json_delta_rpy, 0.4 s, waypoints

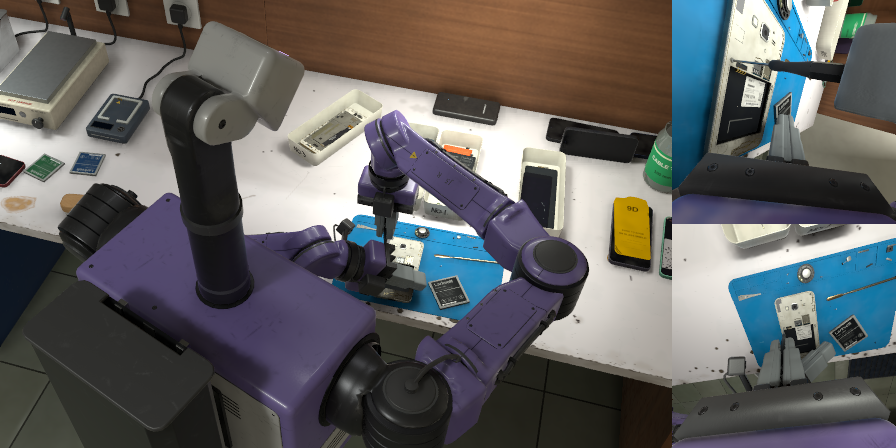R 466 29 95, 0 0 -100, 33 -94 0, 7. L 442 -56 34, 57 -67 -47, 23 -42 88, 0. Base. Camera -346 -445 1165, 54 39 -75, 58 -81 0

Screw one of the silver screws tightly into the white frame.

{"right": {"position": {"x": 0.8, "y": 1.1, "z": -1.2}, "rotation": {"roll": 0.1, "pitch": -0.1, "yaw": -61.3}, "grip": 0.00}, "left": {"position": {"x": 0.2, "y": 0.0, "z": -0.8}}}
